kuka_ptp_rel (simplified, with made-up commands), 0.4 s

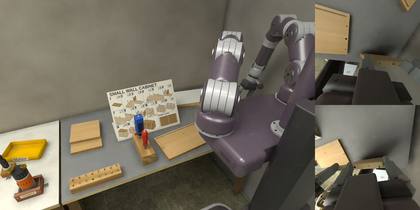R joints 29 45 33 83 32 29 -56, 418 -323 980, 4 27 -96, -3 -96 -27, 91. L joints -43 58 22 75 36 15 17, 399 -171 960, 5 -26 -96, 13 -96 26, 0. Torso joints 905. Base. Camera -336 556 1659, 76 -31 -57, -39 -92 -2

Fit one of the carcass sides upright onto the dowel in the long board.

R: PTP_REL {A1 2.10, A2 -4.54, A3 2.15, A4 5.36, A5 -1.35, A6 -1.32, A7 -1.09}
R: GRIP(90.0)
L: PTP_REL {A1 -2.81, A2 -5.59, A3 4.63, A4 3.64, A5 5.73, A6 -1.58, A7 -2.60}
